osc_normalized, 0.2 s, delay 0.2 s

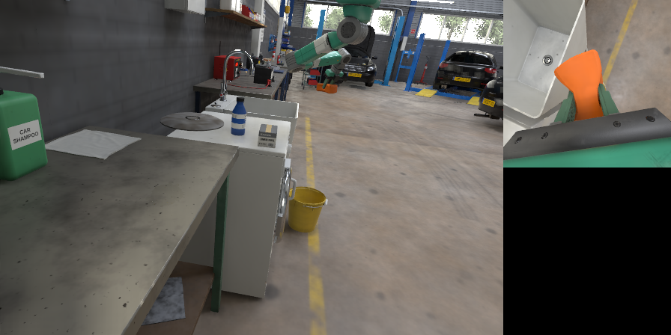R 162 -437 1049, 35 -29 -89, -65 -76 0, 37. Base. Camera -275 1674 1298, 37 -85 -38, -90 -43 9

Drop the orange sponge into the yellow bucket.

[0.000, 0.000, 0.000, 0.000, 0.000, 0.000, 0.34, 0.069, -0.219, -0.018]
